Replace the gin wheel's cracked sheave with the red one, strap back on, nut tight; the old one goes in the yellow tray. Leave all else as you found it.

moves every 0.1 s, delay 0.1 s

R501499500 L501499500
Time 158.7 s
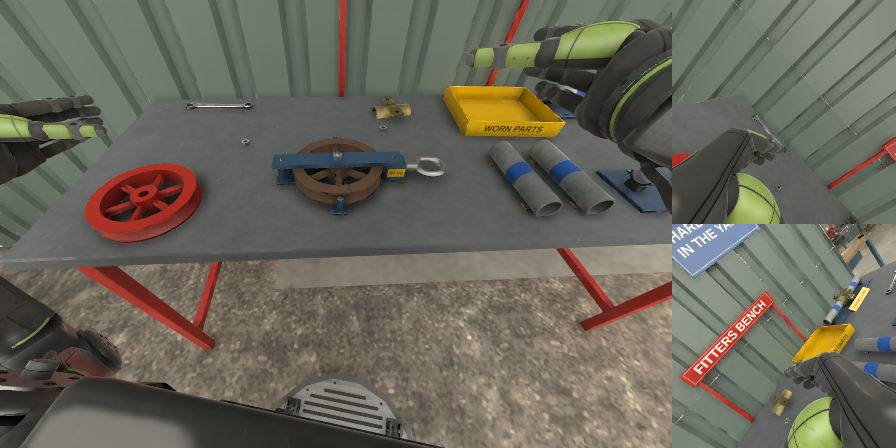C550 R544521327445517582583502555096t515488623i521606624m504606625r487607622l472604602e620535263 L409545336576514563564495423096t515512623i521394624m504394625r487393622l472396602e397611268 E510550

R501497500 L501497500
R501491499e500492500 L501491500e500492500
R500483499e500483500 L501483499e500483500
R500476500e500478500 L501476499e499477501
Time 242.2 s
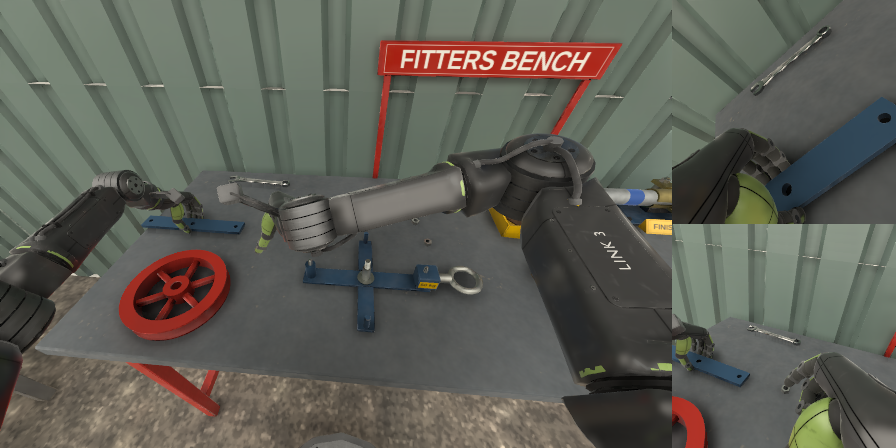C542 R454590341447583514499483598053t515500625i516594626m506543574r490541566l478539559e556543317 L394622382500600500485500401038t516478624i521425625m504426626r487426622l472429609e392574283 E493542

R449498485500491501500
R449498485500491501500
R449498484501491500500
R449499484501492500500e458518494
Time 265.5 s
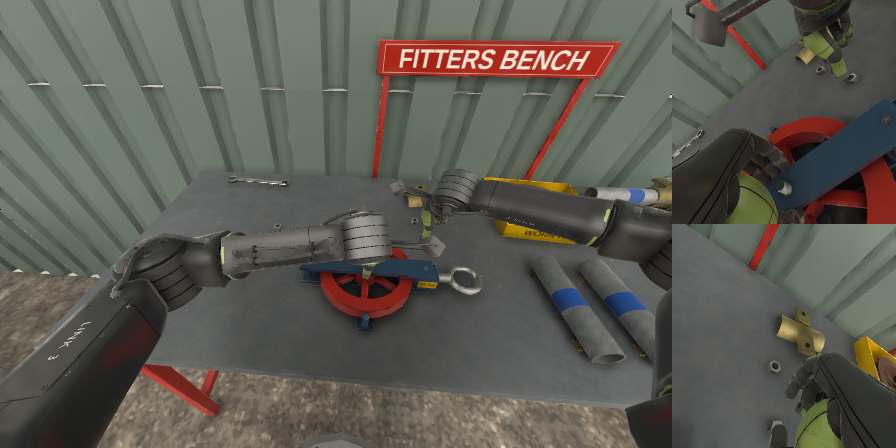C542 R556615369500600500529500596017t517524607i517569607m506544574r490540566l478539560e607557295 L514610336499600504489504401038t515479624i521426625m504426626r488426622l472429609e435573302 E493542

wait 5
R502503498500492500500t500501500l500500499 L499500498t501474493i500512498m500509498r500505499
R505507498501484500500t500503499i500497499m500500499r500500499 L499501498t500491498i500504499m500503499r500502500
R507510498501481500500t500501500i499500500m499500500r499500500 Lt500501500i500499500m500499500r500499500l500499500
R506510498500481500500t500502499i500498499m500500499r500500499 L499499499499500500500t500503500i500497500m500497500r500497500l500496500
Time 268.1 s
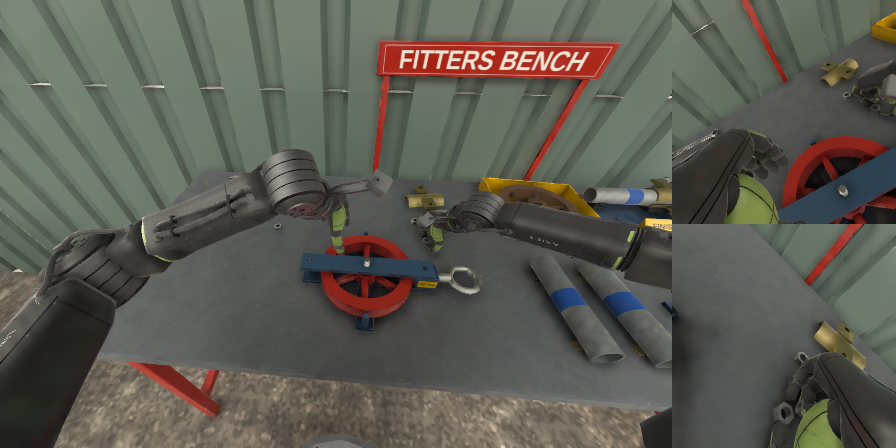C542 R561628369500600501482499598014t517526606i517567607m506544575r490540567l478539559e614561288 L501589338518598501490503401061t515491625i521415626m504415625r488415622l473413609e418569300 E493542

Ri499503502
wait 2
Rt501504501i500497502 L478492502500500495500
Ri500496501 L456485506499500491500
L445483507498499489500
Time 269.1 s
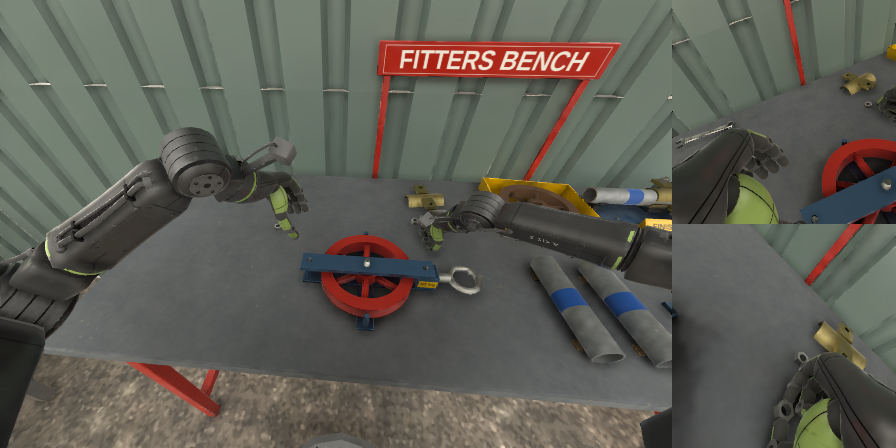C542 R561627369500600501483499598008t518530606i518562607m506544575r490540567l478539559e615561288 L476581341536593499491502400061t515491625i521415626m504415625r488415622l473413609e395572287 E493542

Rt500504498i500496498m500500497r500500497l501500498 L489496501500500498500
Rt501509496i501493496
Rt501510496i501492496m500500497r500500497l501501497
Rt501510496i502490496m500500497r500500497
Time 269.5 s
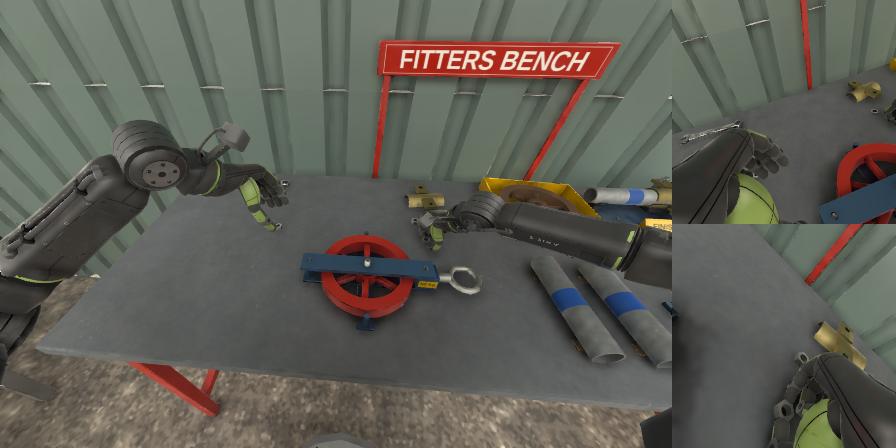C542 R561628369500600501483499598007t518531605i518561606m506544572r490540564l479539558e615561287 L469578343542591498491502400061t515491625i521415626m504415625r488415622l473413609e390573282 E493542

Rm500500497r500500497l501501498 L500499499
Rm500500497r500500497l500500498
Rm500500497r500500497l500500498 L501499499
hold
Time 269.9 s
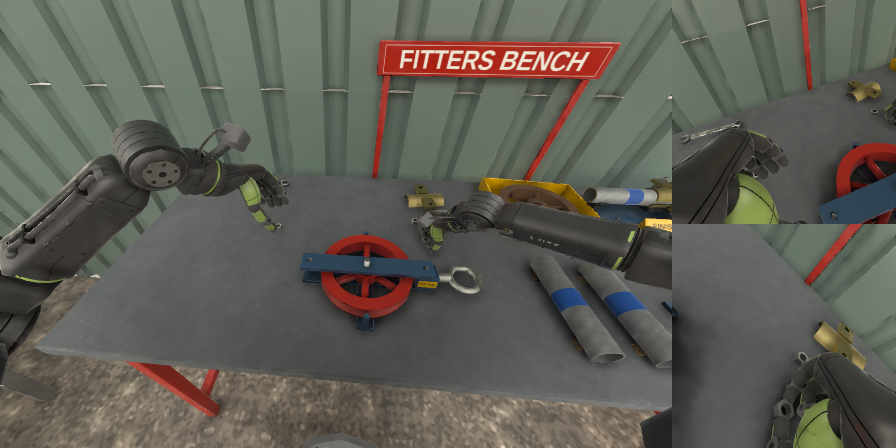C542 R561628369500600501483499598006t518532606i519562607m506544569r490540561l479540555e615561288 L469578343542591498491502400061t515491625i521415626m504415625r488415622l473413609e390573282 E493542

Rm500500497r500501497l500501498
hold
Rm500500497l500501498
R500500498m500501498r500501498 L488496501499500497500
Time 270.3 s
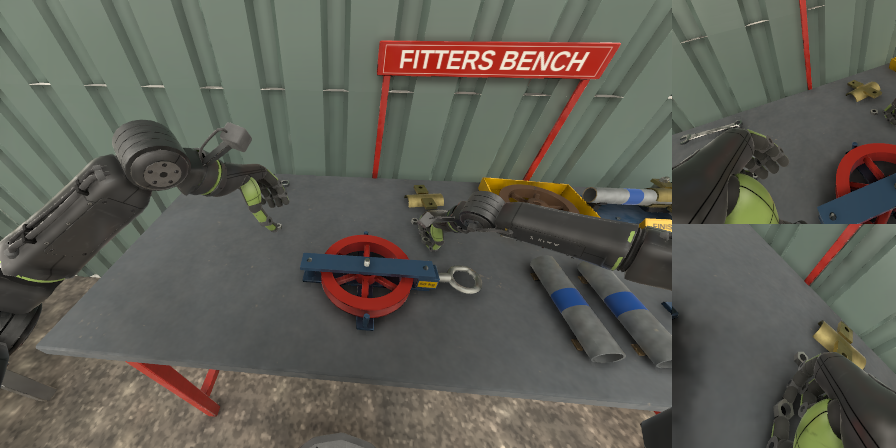C542 R561628369500600501483499598006t518532606i519562607m506544565r490541558l479541553e614561288 L469578343542591498491502400061t515491625i521415626m504415625r488415622l473413609e390573282 E493542

R500495498 L468490504499500493500
R499489498500499500500 L452485506499500490500
R498482498500498500500m500501499r499502499l500501499 L447483505499500489500
R499474498500496499500 L447483505499500489500
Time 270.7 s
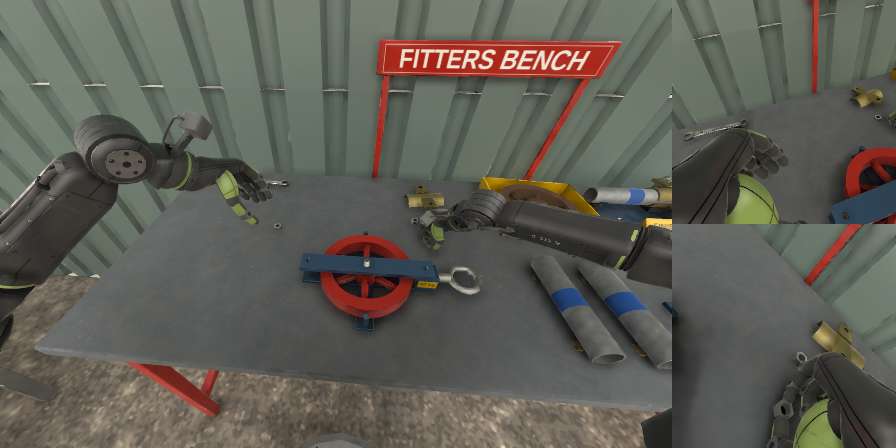C542 R561626368499600500482500598006t518532606i519562607m506545563r490542556l478541551e615560287 L458575344550587497491501400061t515491625i521415626m504415625r488415622l473413609e383573275 E493542

R500466499500493500500 L449483505499499489500
R498460498500490500500 L454485505499499490500
R495458496500489500500e501485497 L462488504499500492500
R487464490500488500500 L474492503499500495500
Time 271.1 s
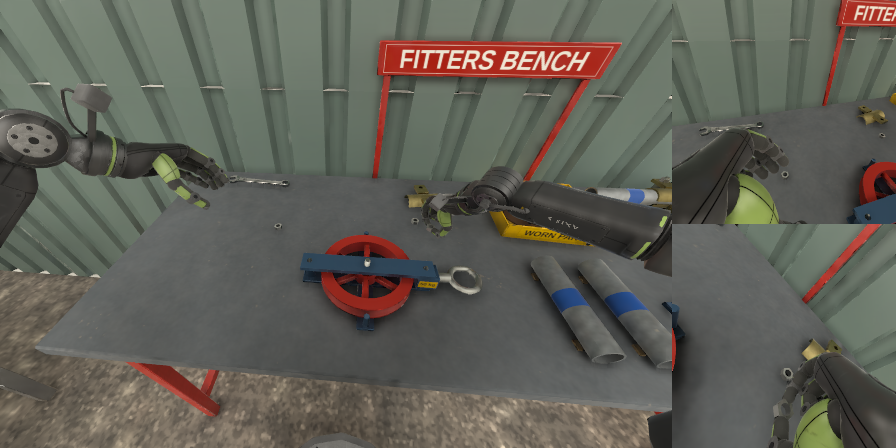C542 R560610368500600500471500596007t518532606i519562607m506545562r490543555l478542550e616555285 L435567347564577495492500400061t515491625i521415626m504415625r488415622l473413609e377573266 E493542

R476475483500488500500 L488496501500500498500
R469487478500489500500
R465495477500489500500
R464499476500490500500
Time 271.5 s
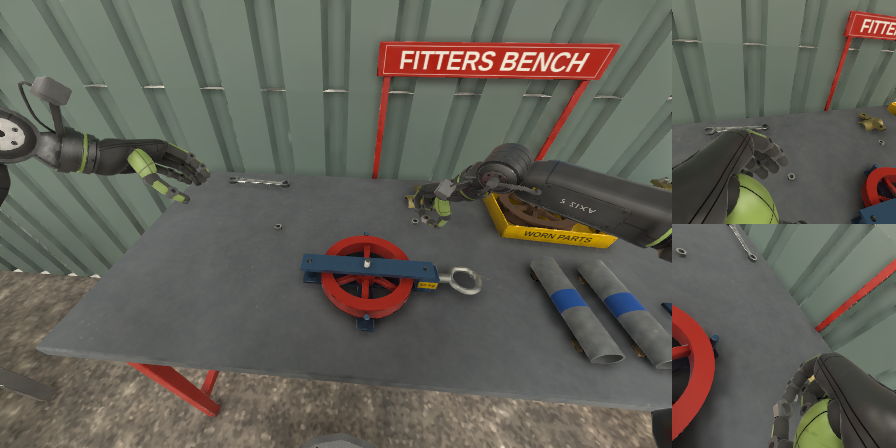C542 R552602362500600501457500590007t518532606i519562607m506545562r490543555l478542550e616553285 L430566348567574495492500400061t515491625i521415626m504415625r488415622l473413609e376573265 E493542

R464501476499490500500
R464501476500490500500
R464500476500490500500e491496511
R465500475500490500500
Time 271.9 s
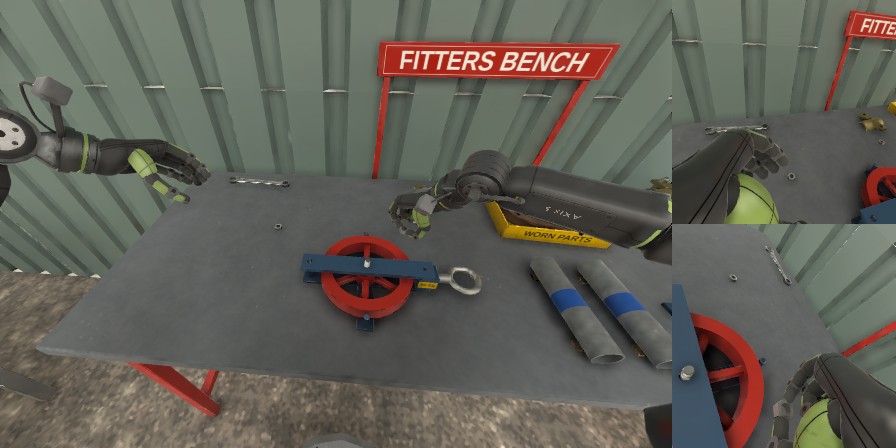C542 R536602353500600500443500582007t518532606i519562607m506545562r490543555l478542550e613553289 L430566348567575495492500400061t515491625i521415626m504415625r488415622l473413609e376573265 E493542

R465500476500491501500
R466500477500491501500
R471500481499492500500
R481500486499494500500
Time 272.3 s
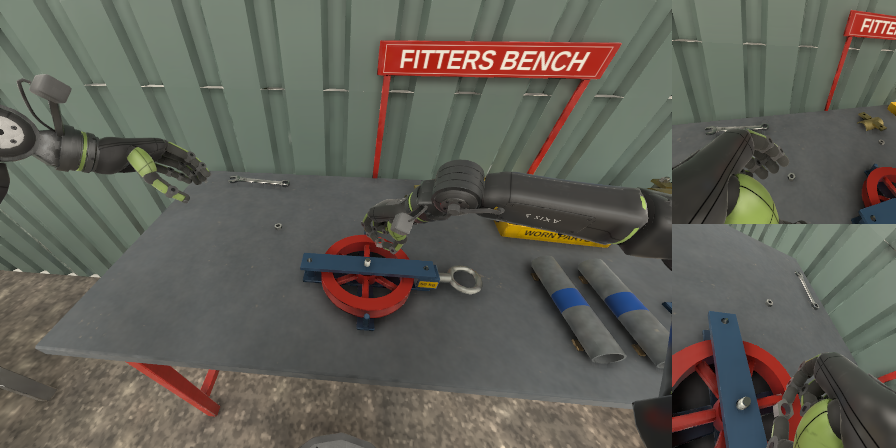C542 R519602342500600501431499573007t518532606i519562607m506545562r490543555l478542550e607551296 L431566348566575495492500400061t515491625i521415626m504415625r488415622l473413609e377573265 E493542

R492499493
hold
hold
hold
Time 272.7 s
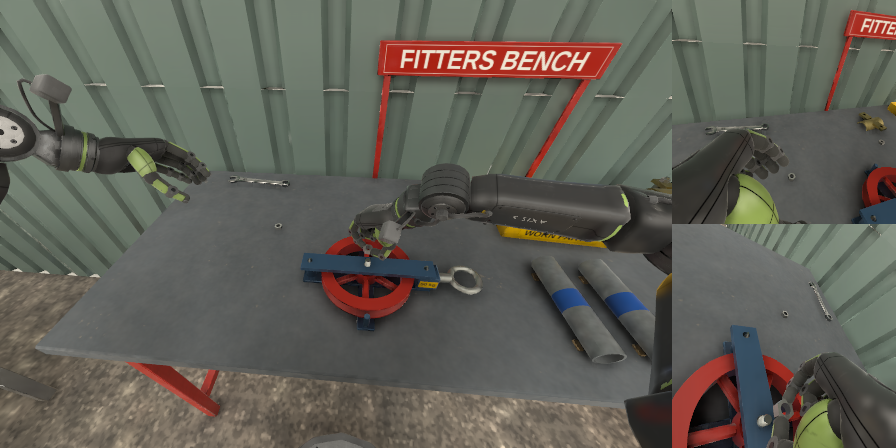C542 R515602339500600500429500570007t518532606i519562607m506545562r490543555l478542550e606551297 L431566348567574495492500400061t515491625i521415626m504415625r488415622l473413609e377573265 E493542

hold
hold
R501500500
R502500500
hold
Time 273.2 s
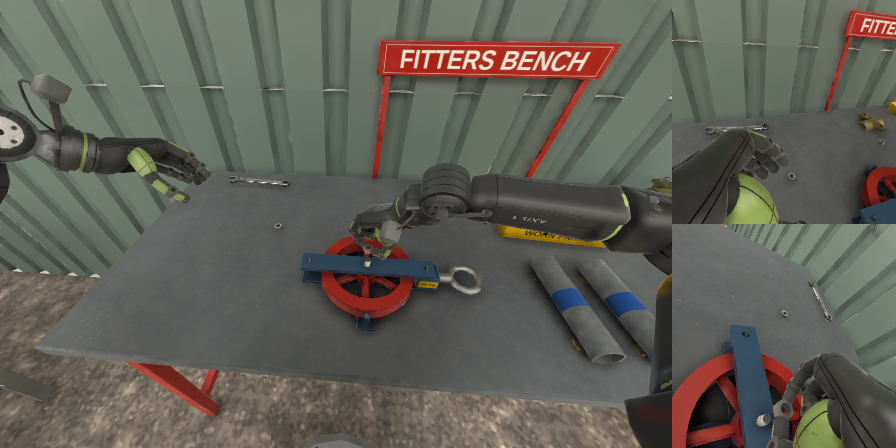C542 R516602340500600500429500570007t518532606i519562607m506545562r490543555l478542550e606552297 L431566348566575495492500400061t515491625i521415626m504415625r488415622l473413609e377573265 E493542

hold
hold
R501507497
R501514497
R501514497
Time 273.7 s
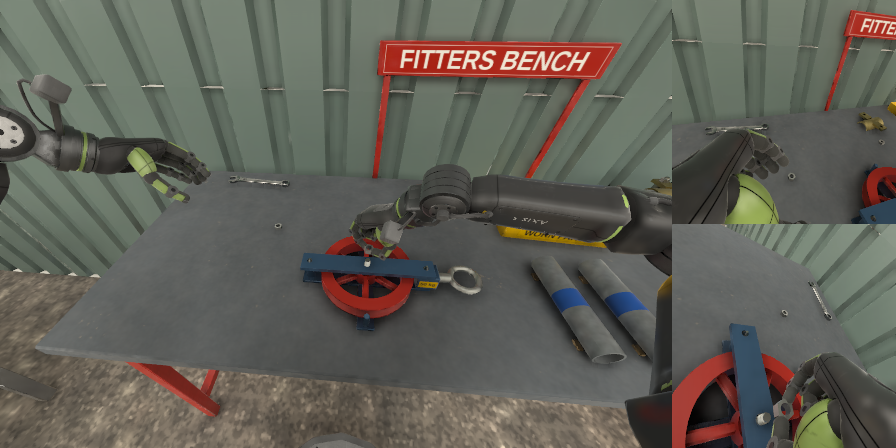C542 R516604339500600500429500570007t518532606i519562607m506545562r490543555l478542550e606552297 L431566348566575495492500400061t515491625i521415626m504415625r488415622l473413609e377573265 E493542

R501511498
R501506499501500500500
hold
hold
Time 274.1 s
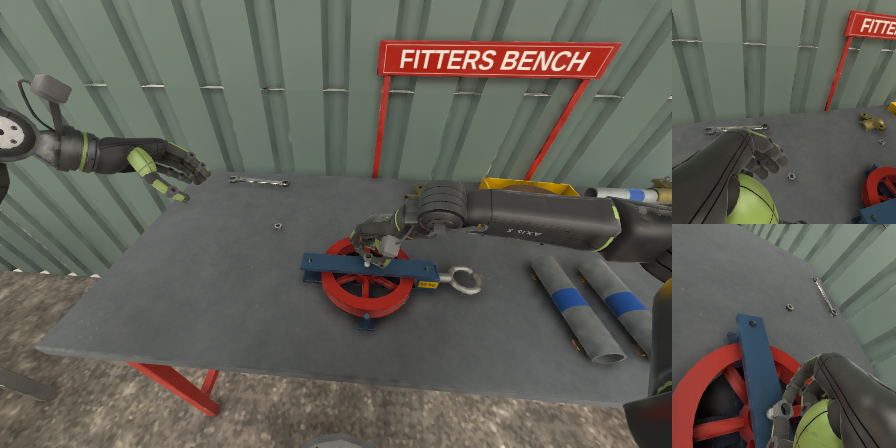C542 R516609339500600500429500570007t518532606i519562607m506545562r490543555l478542550e607555296 L431566348566575495492500400061t515491625i521415626m504415625r488415622l473413609e377573265 E493542

hold
R500501499
R500503499
R501504499
